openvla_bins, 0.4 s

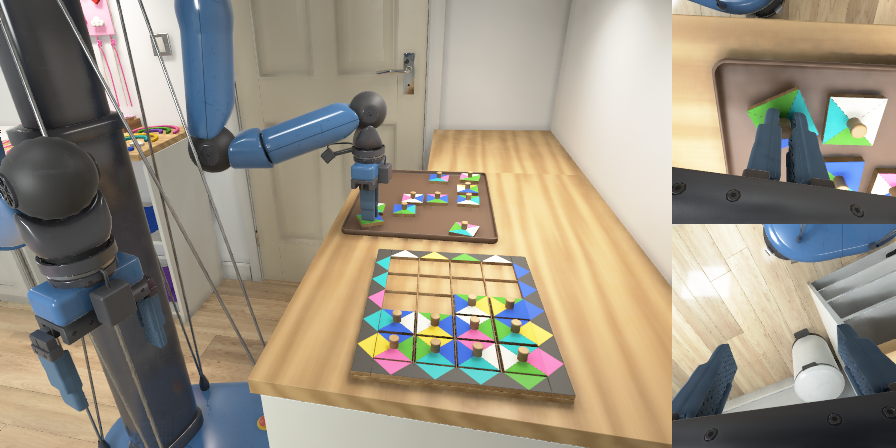R -248 159 493, 5 90 44, 48 -41 77, 94. L 75 -24 957, 5 90 44, 37 -43 83, 12. Base. Camera 430, -5 -90 -44

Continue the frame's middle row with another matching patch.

128 128 128 128 128 128 255 131 112 103 128 133 131 17 128 128 128
